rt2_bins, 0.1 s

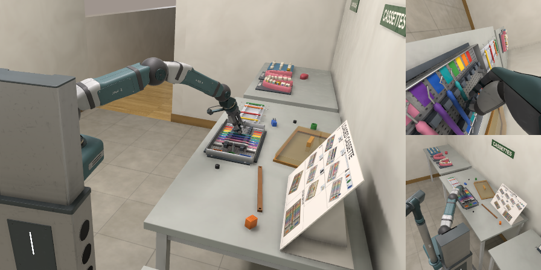R 622 -551 35, -15 -45 -88, 99 -14 -10, 5, tips 15 33 124, 15 61 126, 6 44 71. Base. Camera -854 -551 656, 91 11 -41, 15 -99 7

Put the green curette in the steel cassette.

0 129 129 134 128 128 128 242 128 128 128 128 128 128 128 128 128 128 128 128
